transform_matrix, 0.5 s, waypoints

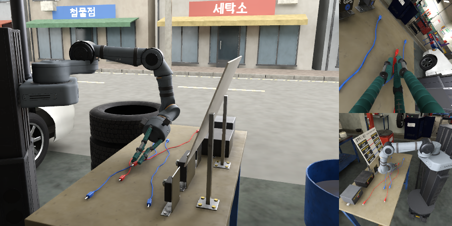R 349 -235 44, -63 -65 -43, -31 -30 90, 14. Base. Camera 154 -1252 461, 29 93 -23, 95 -30 1
matrix: 0.716 -0.307 -0.626 0.349 -0.698 -0.303 -0.649 -0.235 0.010 0.902 -0.431 0.044; gripper: 0.014
base: 0.000 0.000 0.000

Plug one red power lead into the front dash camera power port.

matrix: 0.981 -0.092 -0.171 0.377 -0.193 -0.393 -0.899 -0.254 0.015 0.915 -0.404 0.074; gripper: 0.000
